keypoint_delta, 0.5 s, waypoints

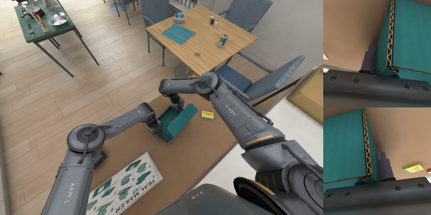R 155 782 322, 42 84 -34, 68 -4 73, 15. L -7 782 142, 37 85 -39, 68 4 73, 14. Base. Camera 808, 0 91 42, 100 0 0

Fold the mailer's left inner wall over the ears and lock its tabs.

R504519498514495503505494494 L498512497499496487507494495 B500500500
